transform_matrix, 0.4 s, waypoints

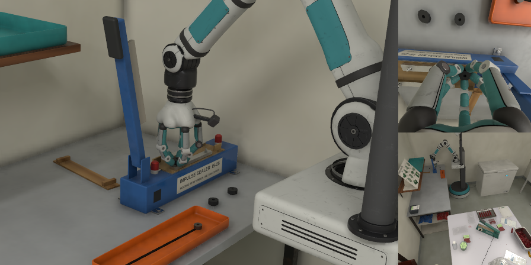R 552 -9 899, 0 0 -100, 71 70 0, 19, tips 0 -17 146, 17 -7 146, 11 14 146, -11 14 146, -17 -5 146. Base. Camera -454 1107 1498, 61 -72 -33, -75 -66 5
matrix: -0.701 0.713 -0.002 0.552 0.713 0.701 0.001 -0.009 0.002 0.000 -1.000 0.899; gripper: 0.019; thumb: 0.000 -0.017 0.146; index: 0.017 -0.007 0.146; middle: 0.011 0.014 0.146; ring: -0.011 0.014 0.146; little: -0.017 -0.005 0.146
base: 0.000 0.000 0.000

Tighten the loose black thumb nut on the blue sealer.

matrix: 0.073 0.997 -0.004 0.552 0.997 -0.073 0.000 -0.009 0.000 -0.004 -1.000 0.901; gripper: 0.005; thumb: 0.000 -0.007 0.142; index: 0.004 -0.001 0.139; middle: 0.001 0.002 0.138; ring: -0.002 0.003 0.138; little: -0.003 -0.002 0.139
